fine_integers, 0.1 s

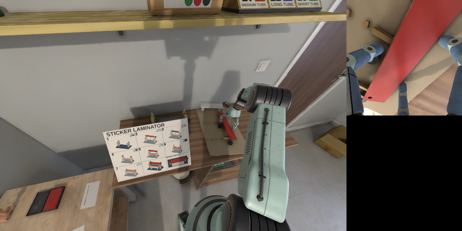R 500 -366 34, 4 15 -99, -19 -97 -16, 107, tips 0 -47 147, 62 34 147, -60 30 148. Base. Camera 47 188 715, 67 -19 -72, -27 -96 0
49988,-36631,3359,-29703,2880,-302,10679,0,-4712,14662,6155,3386,14656,-5963,3015,14767,0,0,0

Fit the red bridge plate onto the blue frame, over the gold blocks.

50020,-36638,3355,-29701,2894,-322,10713,0,-4695,14662,6163,3470,14656,-5863,3515,14567,-14,-13,0
